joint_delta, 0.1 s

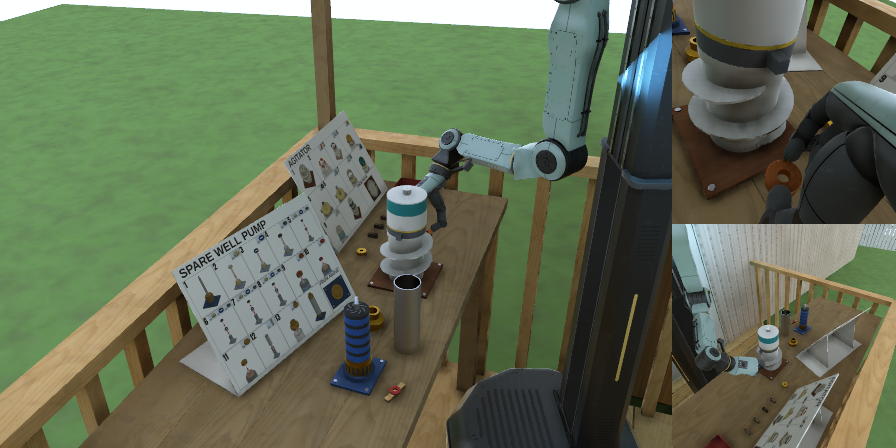R joints 50 -7 91 42 -89 -63, 371 -106 68, -12 36 -92, 95 32 0, 16, tips 22 31 129, 23 80 131, 8 52 79, -13 49 71. Torso joints 840. Base. Camera 474 1443 994, 8 -86 -50, -100 -7 -4

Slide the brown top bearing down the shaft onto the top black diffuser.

R495489599503434565485t500504498i501494498m500501497r500501499 B500500500
